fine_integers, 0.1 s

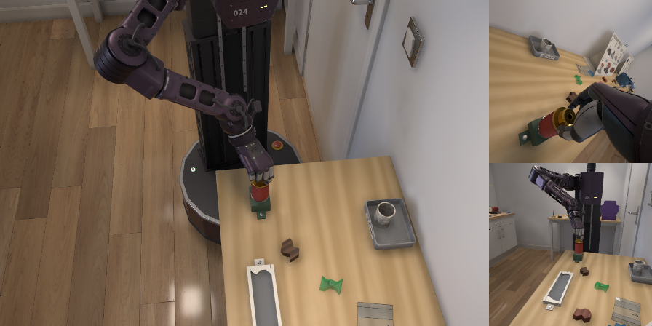R 470 -103 125, -1 -1 -100, 93 37 -1, 19, tips 13 18 105, 13 61 106, 5 36 62, -8 33 53, -18 32 48. Base. Camera 1114 -356 1146, -55 18 -81, 33 94 -1
46998,-10323,12527,-17649,-25932,181,1866,1286,1759,10462,1278,6141,10584,524,3630,6176,-795,3341,5340,-1779,3231,4823,0,0,0

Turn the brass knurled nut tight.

47169,-10455,12580,-11868,-29028,50,1155,1281,2195,10461,1277,5530,10577,522,3643,6143,-796,3346,5513,-1750,3310,5026,3,1,-3
